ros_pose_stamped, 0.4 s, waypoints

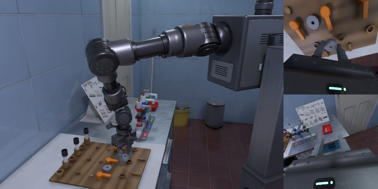R 604 -215 294, 66 67 -35, 71 -70 0, 48. L 206 539 73, 1 0 -100, 39 -92 0, 40. Camera -646 788 682, 88 -35 -33, -37 -93 -1
right_pose: {position: {x: 0.6043, y: -0.2145, z: 0.2942}, orientation: {x: -0.756, y: -0.317, z: -0.529, w: 0.219}}
right_gripper: {position: 0.0478}
left_pose: {position: {x: 0.2061, y: 0.5392, z: 0.0730}, orientation: {x: 0.980, y: 0.200, z: 0.003, w: 0.000}}
left_gripper: {position: 0.0397}

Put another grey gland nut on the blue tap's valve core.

right_pose: {position: {x: 0.6046, y: -0.2147, z: 0.2939}, orientation: {x: -0.756, y: -0.317, z: -0.528, w: 0.220}}
left_pose: {position: {x: 0.2761, y: 0.4925, z: 0.1603}, orientation: {x: 0.899, y: 0.438, z: 0.000, w: -0.002}}
left_gripper: {position: 0.0300}
